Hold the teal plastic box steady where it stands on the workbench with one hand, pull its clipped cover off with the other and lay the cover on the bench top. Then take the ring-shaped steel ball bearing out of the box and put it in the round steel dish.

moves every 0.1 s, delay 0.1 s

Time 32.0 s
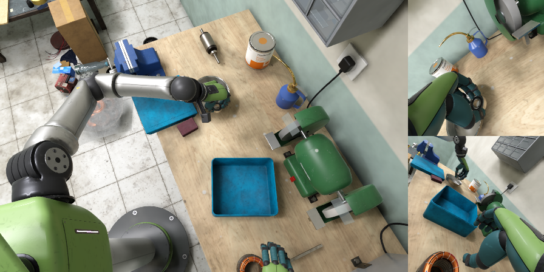C569 R542695234504594534511465593062t515508624i521585626m504586625r488586622l472588610e504614134 L512710360503600501412503453027t515474624i521432625m504430626r488438621l472435609e408684366

L489514544501493500500
L490517537501494500500
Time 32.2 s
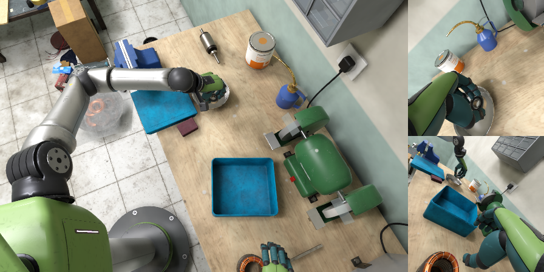C569 R542695234504594534511465593062t515508624i521585626m504586625r488586622l472588610e504614134 L509713371503600501415503448027t515474624i521432625m504430626r488438621l472435609e403681368

L493521526500496500500
L497524513500498500500
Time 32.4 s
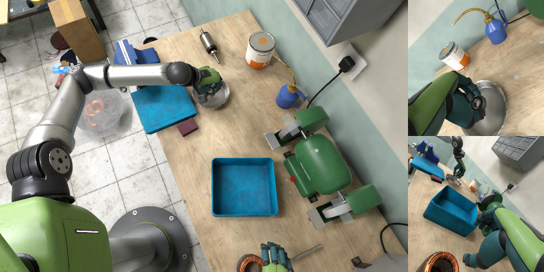C569 R542695234504594534511466593062t515508624i521585626m504586625r488586622l472588610e504614134 L507715378502600502417503445027t515474624i521432625m504430626r488438621l472435609e400679368

L499524505
L499520501
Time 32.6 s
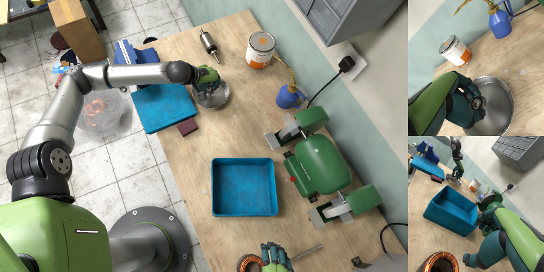C569 R542695234504594534511466593062t515508624i521585626m504586625r488586622l472588610e504614134 L506721383502600501418503443027t515474624i521432625m504430626r488438621l472435609e399681368

L500511500
hold
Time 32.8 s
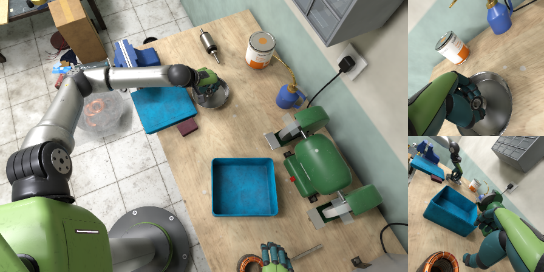C569 R542695234504594534511466593062t515508624i521585626m504586625r488586622l472588610e504614134 L506725383502600502418503443027t515474624i521432625m504430626r488438621l472435609e399682367

hold
hold
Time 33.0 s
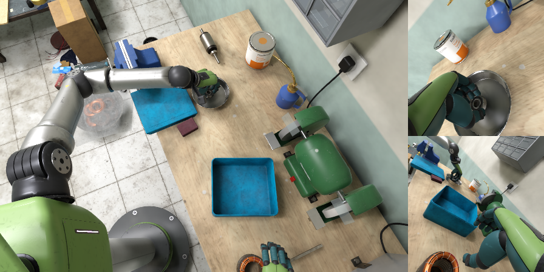C569 R542695234504594534511466593062t515508624i521585626m504586625r488586622l472588610e504614134 L506727383502600502418503443027t515474624i521432625m504430626r488438621l472435609e399683367

L500501500
L500503500
L500505500
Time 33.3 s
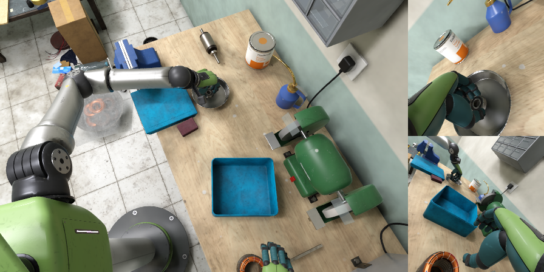C569 R542695234504594534511466593062t515508624i521585626m504586625r488586622l472588610e504614134 L506727383502600502418503443027t515474624i521432625m504430626r488438621l472435609e399683367

L500505500
L500505500
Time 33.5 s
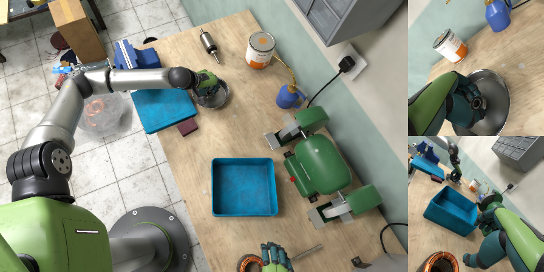C569 R542695234504594534511466593062t515508624i521585626m504586625r488586622l472588610e504614134 L506729383502600502418503443027t515474624i521432625m504430626r488438621l472435609e399683366

L500504500
L500500500
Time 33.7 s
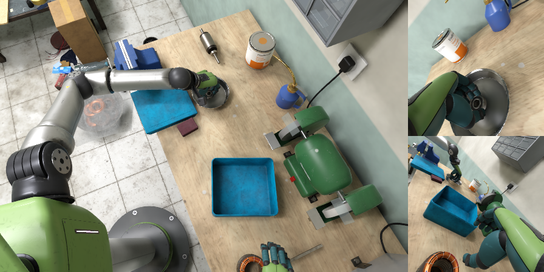C569 R542695234504594534511466593062t515508624i521585626m504586625r488586622l472588610e504614134 L506729383503600502418503443027t515474624i521432625m504431625r488438621l472435609e399684366

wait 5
Lt503465486i499521493m501515495
Lt501485496i500509498m500506498
Lt500501500i500499500m500499500
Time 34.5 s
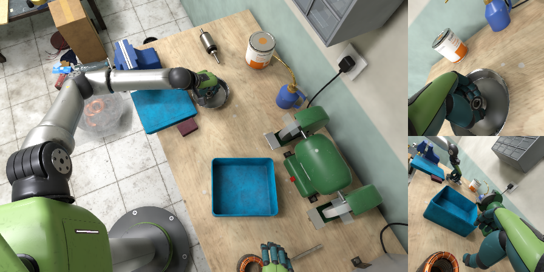C569 R542695234504594534511466593062t515508624i521585626m504586625r488586622l472588610e504614134 L506729383502600502418503443027t515474624i521432625m504431625r488438621l472435609e399684366

Lt500501500r500499500l500499500
Lt500501500i499498500m500499500r500497500l500497500
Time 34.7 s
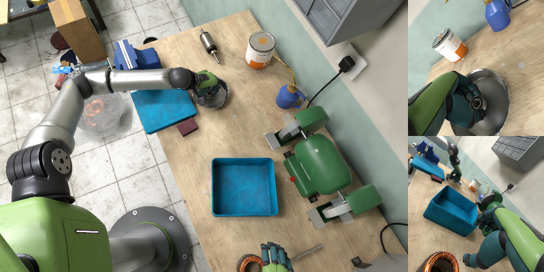C569 R542695234504594534511466593062t515508624i521585626m504586625r488586622l472588610e504614134 L506729383502600502418503443030t515475624i522432626m504430626r488438621l472435609e399684366

Lt500501500i500498500m500498500r500496500l500496500
Lt500504500i500496500m500496500r500494500l500495500
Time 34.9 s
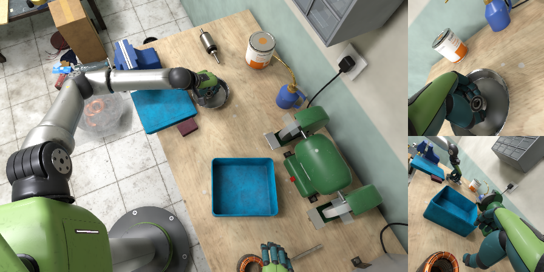C569 R542695234504594534511466593062t515508624i521585626m504586625r488586622l472588610e504614134 L506729383502600502418503443032t515477624i521430626m504429626r488437621l472434609e399684366

Lt500510500i500491500m500491500r500488500l500487500
Lt500510500i500494500m500494500r500489500l500489500
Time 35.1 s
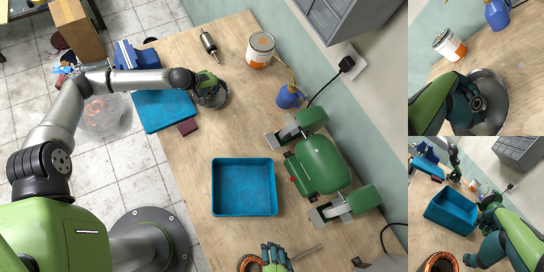C569 R542695234504594534511466593062t515508624i521585626m504586625r488586622l472588610e504614134 L506729383502600502418503443035t515478624i521428626m504427626r488433621l472431609e399684366

Lm500499500
Lt500504500m500501500r500497500l501498500
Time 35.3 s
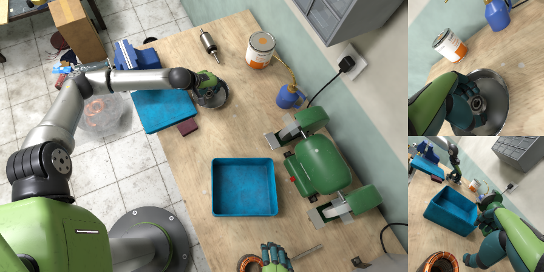C569 R542695234504594534511466593062t515508624i521585626m504586625r488586622l472588610e504614134 L506729383502600502418503443048t515485624i521422626m504421626r488425621l472422609e399684366

L500495500t500505500i500498500m500499500r500496500l501497500
L499489499l500497500
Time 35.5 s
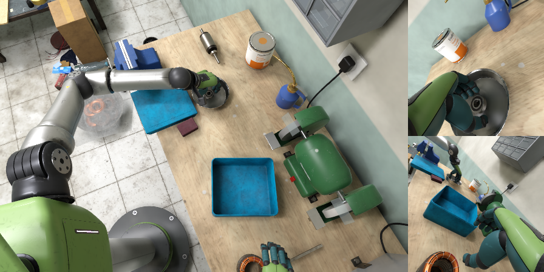C569 R542695234504594534511466593062t515508624i521585626m504586625r488586622l472588610e504614134 L506729383502600502418503443050t515487624i521422626m504422626r488423621l472420609e399684366

L497477498t500499500i500498500
L495466495t500497500
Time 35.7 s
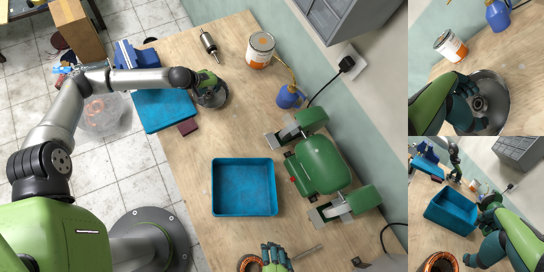C569 R542695234504594534511466593062t515508624i521585626m504586625r488586622l472588610e504614134 L506727383502600502418503443055t515490624i521421626m503421626r488420621l473418609e399683367

L491459491
L488459488t500498500
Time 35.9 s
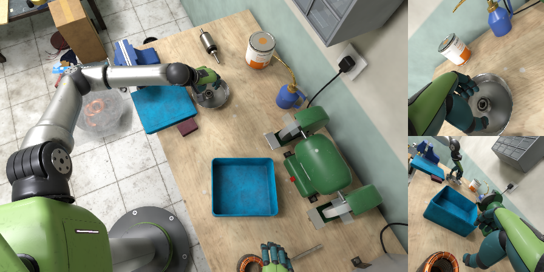C569 R542695234504594534511466593062t515508624i521585626m504586625r488586622l472588610e504614134 L505720382503600502418503443054t515489624i521420626m503420626r488419621l472417609e398679368

L485466487
L484477486
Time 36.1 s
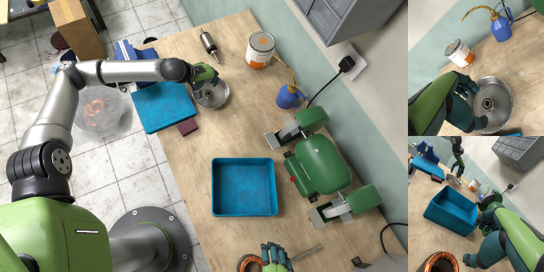C569 R542695234504594534511466593062t515508624i521585626m504586625r488586622l472588610e504614134 L502711379503600502418503443052t515488624i521420626m503420626r488419621l472417609e396674370

L490489490
L497496496
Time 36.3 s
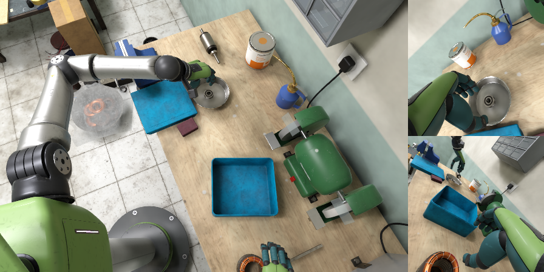C569 R542695234504594534511466593062t515508624i521585626m504586625r488586622l472588610e504614134 L499705376502600502418503443052t515487624i521420626m503420626r488419621l472417609e393668371

hold
hold
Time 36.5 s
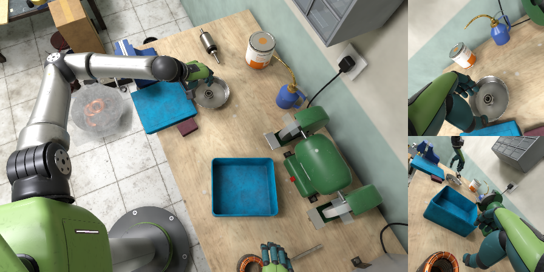C569 R542695234504594534511466593062t515508624i521585626m504586625r488586622l472588610e504614134 L498704375502600502418503443052t515487624i521420626m503420626r488419621l472417609e392667371

hold
hold
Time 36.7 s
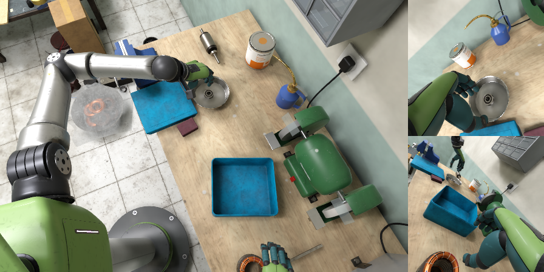C569 R542695234504594534511466593062t515508624i521585626m504586625r488586622l472588610e504614134 L498704375502600502418503443052t515487624i521420626m503420626r488419621l472417609e392667371

hold
hold
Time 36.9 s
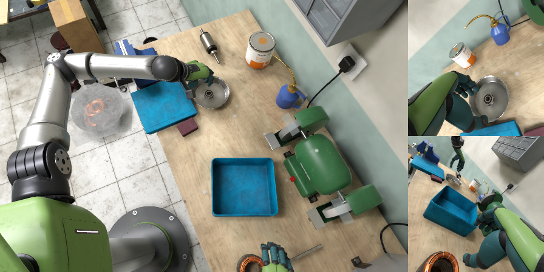C569 R542695234504594534511466593062t515508624i521585626m504586625r488586622l472588610e504614134 L498704375502600502418503443052t515487624i521420626m503420626r488419621l472417609e392667371

hold
hold
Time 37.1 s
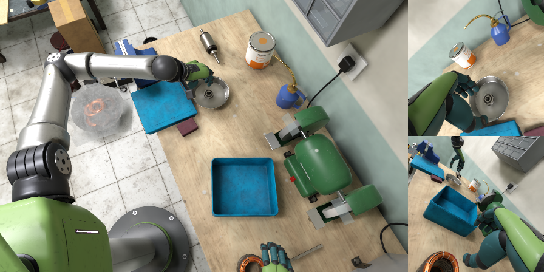C569 R542695234504594534511466593062t515508624i521585626m504586625r488586622l472588610e504614134 L498704375502600502418503443052t515487624i521420626m503420626r488419621l472417609e392667371

hold
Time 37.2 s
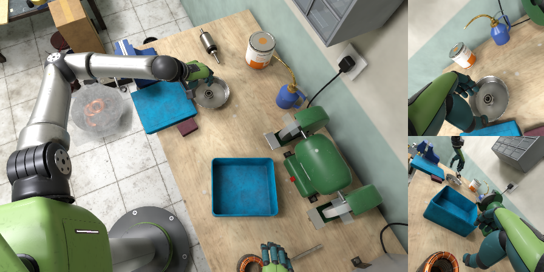C569 R542695234504594534511466593062t515508624i521585626m504586625r488586622l472588610e504614134 L498704375502600502418503443052t515487624i521420626m503420626r488419621l472417609e392667371

hold
hold
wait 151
done
